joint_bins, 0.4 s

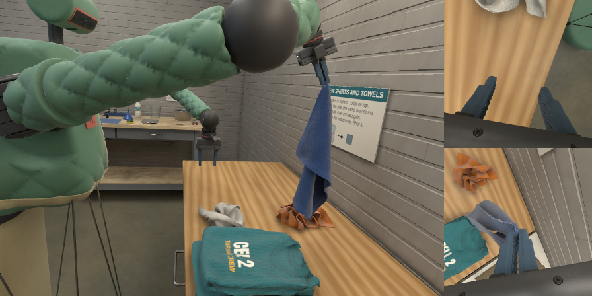R joints 109 31 -85 91 -98 91 -20, 891 -79 1409, 47 -1 -88, 87 -19 46, 4. L joints 107 64 -121 131 84 -73 -25, 570 298 1002, 0 0 -100, -100 1 0, 60. Torso joints 754. Base. Camera 418 -908 1387, 17 95 -24, 98 -16 7

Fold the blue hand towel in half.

128 128 128 128 128 128 128 14 128 128 128 128 128 128 128 139 128 128 128 128
